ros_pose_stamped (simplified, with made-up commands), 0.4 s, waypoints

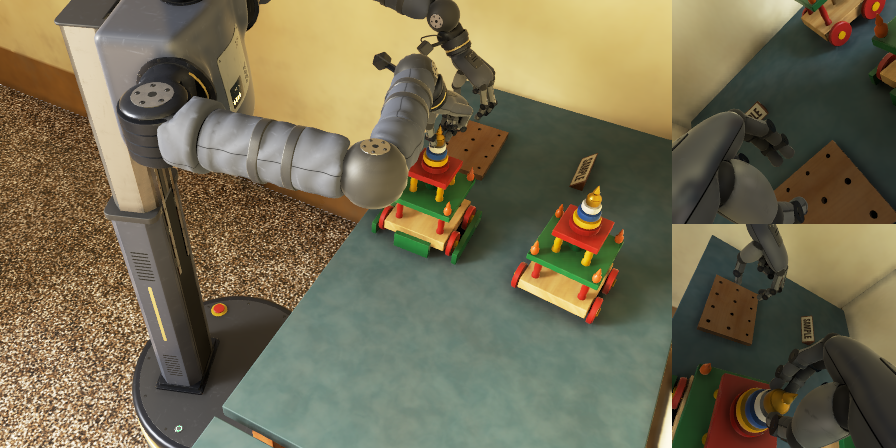R 490 103 254, 0 0 -100, 64 77 0, 18, tips 13 30 124, 24 63 125, 6 63 125, -10 43 56, -22 42 51. L 560 350 153, 0 0 -100, -88 48 0, 40, tips 15 -19 124, 24 -74 125, 7 -74 125, -10 -40 66, -22 -39 59. Base. Camera 447 -990 1101, -10 69 -71, 99 15 0
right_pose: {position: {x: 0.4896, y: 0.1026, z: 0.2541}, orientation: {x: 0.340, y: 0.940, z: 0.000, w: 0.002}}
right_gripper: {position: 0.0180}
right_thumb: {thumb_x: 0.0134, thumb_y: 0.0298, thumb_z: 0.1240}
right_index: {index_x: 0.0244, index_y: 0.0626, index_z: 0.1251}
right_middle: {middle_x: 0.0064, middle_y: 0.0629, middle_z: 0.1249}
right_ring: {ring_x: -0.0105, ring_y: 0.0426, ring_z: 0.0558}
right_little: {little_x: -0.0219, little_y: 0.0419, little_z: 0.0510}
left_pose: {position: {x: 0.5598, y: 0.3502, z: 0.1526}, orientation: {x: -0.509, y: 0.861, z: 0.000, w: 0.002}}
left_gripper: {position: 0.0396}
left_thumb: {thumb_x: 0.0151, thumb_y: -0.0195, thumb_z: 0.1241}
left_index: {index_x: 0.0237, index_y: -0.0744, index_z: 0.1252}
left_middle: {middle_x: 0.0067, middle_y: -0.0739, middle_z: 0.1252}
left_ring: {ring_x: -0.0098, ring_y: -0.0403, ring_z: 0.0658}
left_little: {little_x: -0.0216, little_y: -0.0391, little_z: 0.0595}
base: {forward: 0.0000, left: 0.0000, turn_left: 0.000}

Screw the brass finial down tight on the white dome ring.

right_pose: {position: {x: 0.4905, y: 0.1028, z: 0.2527}, orientation: {x: 0.678, y: 0.735, z: 0.000, w: 0.001}}
right_gripper: {position: 0.0029}
right_thumb: {thumb_x: 0.0177, thumb_y: 0.0417, thumb_z: 0.1209}
right_index: {index_x: 0.0232, index_y: 0.0573, index_z: 0.1235}
right_middle: {middle_x: 0.0063, middle_y: 0.0578, middle_z: 0.1227}
right_ring: {ring_x: -0.0107, ring_y: 0.0429, ring_z: 0.0555}
right_little: {little_x: -0.0213, little_y: 0.0415, little_z: 0.0513}
left_pose: {position: {x: 0.5599, y: 0.3506, z: 0.1524}, orientation: {x: -0.509, y: 0.861, z: 0.000, w: 0.002}}
left_gripper: {position: 0.0393}
left_thumb: {thumb_x: 0.0152, thumb_y: -0.0193, thumb_z: 0.1241}
left_index: {index_x: 0.0236, index_y: -0.0744, index_z: 0.1252}
left_middle: {middle_x: 0.0066, middle_y: -0.0741, middle_z: 0.1252}
left_ring: {ring_x: -0.0099, ring_y: -0.0408, ring_z: 0.0657}
left_little: {little_x: -0.0206, little_y: -0.0391, little_z: 0.0591}
base: {forward: -0.0001, left: 0.0000, turn_left: 0.000}
